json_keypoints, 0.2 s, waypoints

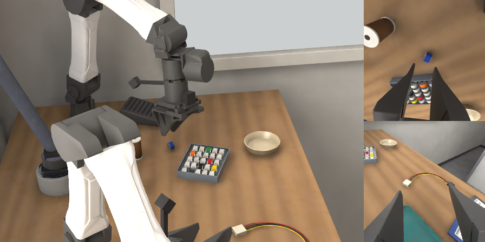R 289 -380 127, 77 59 -23, 63 -69 35, 75. L 274 85 58, 0 -18 -98, 80 59 -10, 31. Camera 144 -1192 859, 11 85 -52, 99 -16 -5
{"right": {"points": [196.6, -450.5, 154.8, 259.4, -346.9, 110.4, 319.5, -412.5, 143.6]}, "left": {"points": [273.3, 106.5, 175.9, 293.9, 100.3, 55.2, 253.3, 70.4, 60.4]}}

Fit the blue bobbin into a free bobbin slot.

{"right": {"points": [196.5, -450.6, 154.8, 259.3, -346.9, 110.4, 319.4, -412.6, 143.6]}, "left": {"points": [266.6, 110.0, 173.1, 294.6, 97.7, 54.3, 250.4, 73.0, 57.3]}}
